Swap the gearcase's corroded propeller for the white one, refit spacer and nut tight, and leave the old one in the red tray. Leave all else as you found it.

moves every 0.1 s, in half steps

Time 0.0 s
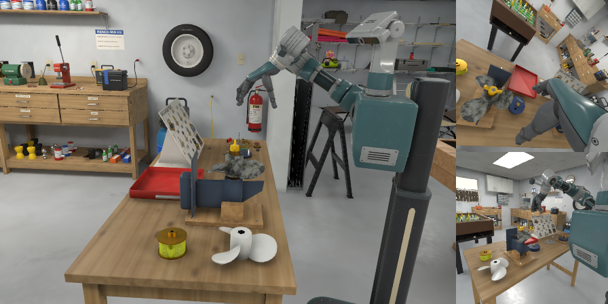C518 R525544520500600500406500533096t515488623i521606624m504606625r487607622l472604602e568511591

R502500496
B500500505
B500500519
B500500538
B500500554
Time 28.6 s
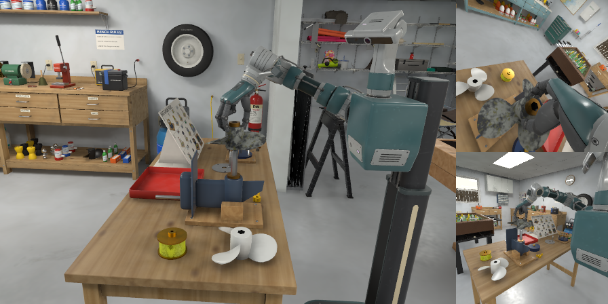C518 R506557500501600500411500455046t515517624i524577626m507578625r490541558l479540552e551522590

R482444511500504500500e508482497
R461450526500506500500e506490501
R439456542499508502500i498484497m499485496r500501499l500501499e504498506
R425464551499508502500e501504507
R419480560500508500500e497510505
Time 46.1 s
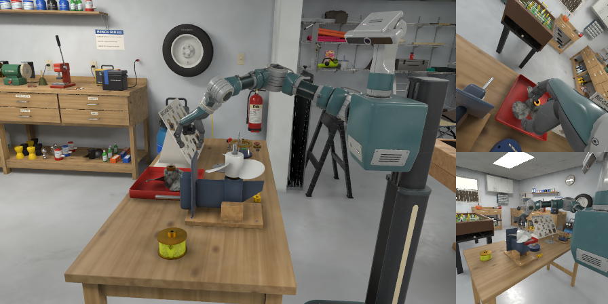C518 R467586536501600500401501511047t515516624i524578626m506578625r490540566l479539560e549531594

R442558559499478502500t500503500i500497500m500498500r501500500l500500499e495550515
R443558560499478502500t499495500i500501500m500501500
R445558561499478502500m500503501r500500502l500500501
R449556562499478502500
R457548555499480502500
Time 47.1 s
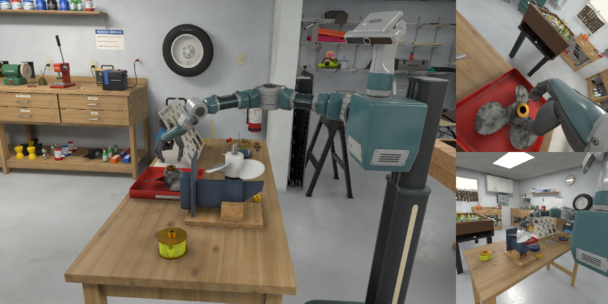C518 R447607559500600499401500483046t515516624i523577625m506577625r490540566l478539559e547550596

hold
R502516496502500501500
R501534494t500503500i500498500m500498500
R501540494502498501500t500509500i500492500m500492500
R502532496t500512500i500488500m500488500e494512493
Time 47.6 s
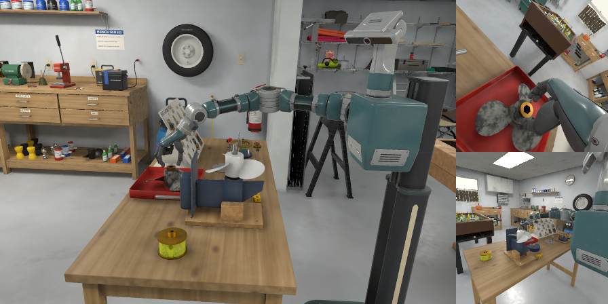C518 R446613558500600500402500482041t515519624i523575625m506575625r490540566l478539559e546553595

R503516499t500502500i500497500m500498500
Rt501507499i500497499m500497499r500500499l501500499
Rt502518495i499494498m500494497r500500497l501500497
Rt503527492i499487497m500488496
Ri499487497m500488496r500500497
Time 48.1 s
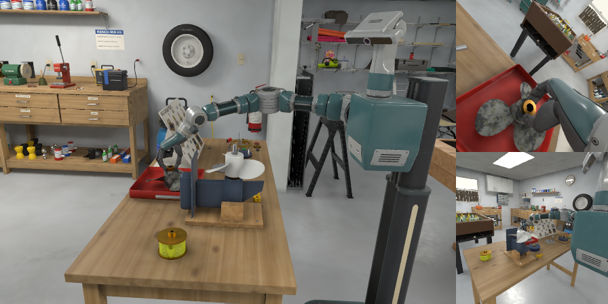C518 R446615559500600500402500482028t515526623i523569625m506569625r490540564l479539557e546553594

Rt502525492i499486496m500487495r500500497l501500497
R504496497
R504482495r500500497
R511462492t503526491m499487496r500500497l500500498
R524440476500496500500
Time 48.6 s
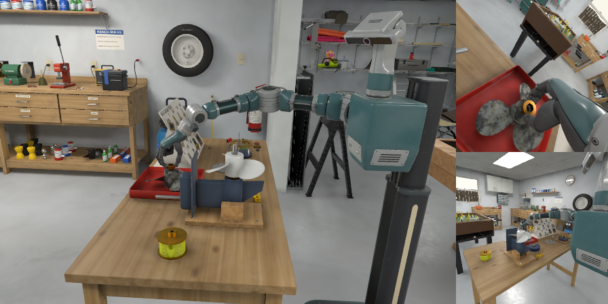C518 R447611558500600500402500482027t515526624i524568625m507569624r490540560l479539554e547551595

R540428461500492500500
R550422448500492500500r500501498l500501499
R558426441500492500500e515458516
R563432437500490500500e513456510
R565436436501490498500r499501499l500501499
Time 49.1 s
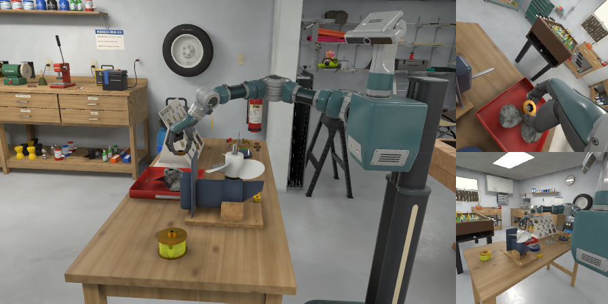C518 R460593545499600500403499474027t515526624i524568625m507569625r491540557l479540552e551540600

R569440433501492498500
R571444429500492500500
R571448429500490500500r500501499l500501499
R571450429501490498500e504466491
R573454428499490497500e502462486
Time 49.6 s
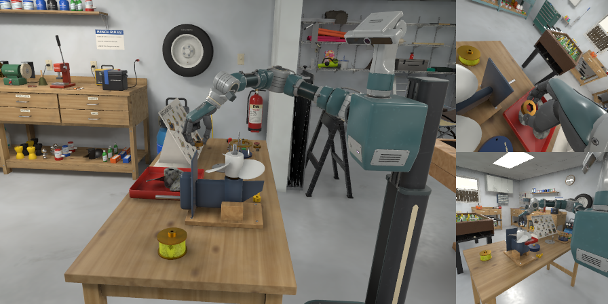C518 R478579527499600501406500467027t515526624i524568625m507569625r490542556l478542551e553531600

R574456426498490499500e500468485
R576462427500492500500e498472481
R577466425500492500500e496472476
R578472424501490498500e494472471
R573478428501490498500e492478470
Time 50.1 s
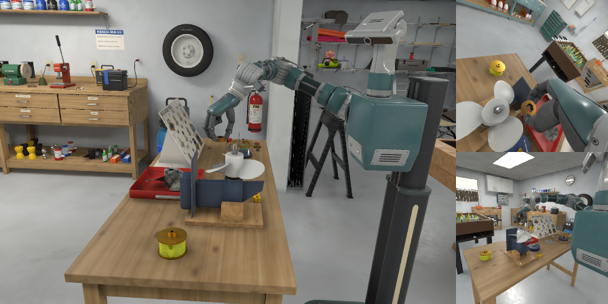C518 R497569508499600500409500459027t515526624i524568625m507569625r490542556l478542551e553522595

R559490444e494482475
R543500460500496500500
R523502480
R509500491
hold
